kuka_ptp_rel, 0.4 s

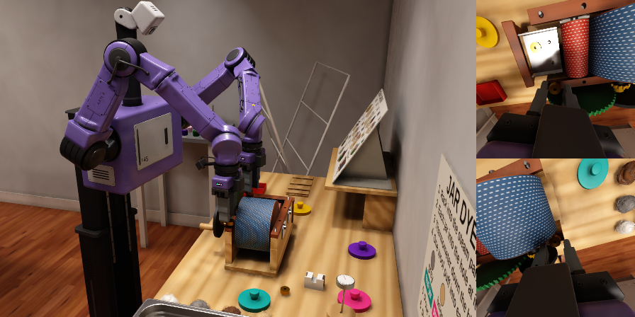R joints 156 -7 17 111 13 -51 29, 454 -123 165, 1 0 -100, 4 -100 0, 32. L joints 137 24 46 114 -35 -70 72, 430 94 165, 0 0 -100, -17 -99 0, 32. Torso joints 785. Base. Camera 949 -1087 695, -41 85 -32, 90 43 0

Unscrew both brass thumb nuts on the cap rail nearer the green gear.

R: PTP_REL {A1 -1.21, A2 -0.42, A3 -0.14, A4 0.11, A5 -0.41, A6 1.63, A7 -0.44}
R: GRIP(0.3)
L: PTP_REL {A1 -0.89, A2 -0.77, A3 -0.74, A4 0.20, A5 -1.40, A6 1.86, A7 0.03}
L: GRIP(0.0)
